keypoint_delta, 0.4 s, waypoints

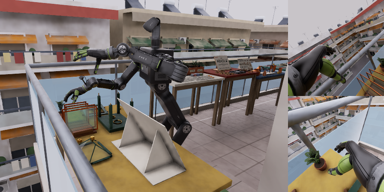R -537 494 1433, -37 73 -57, -84 1 55, 72, tips 15 3 125, 24 90 125, 6 90 125, -10 40 66, -22 39 60. L -301 167 1075, -61 78 13, 79 60 9, 96, tips 15 12 123, 21 -106 124, 4 -106 125, -13 -107 122, -28 -104 102. Base. Camera 609, 1 29 96, 100 -3 0

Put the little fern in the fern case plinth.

R499508472504500497496500502t500500500i500500500m500500500r500500500l500500500 L500500499 B500500500
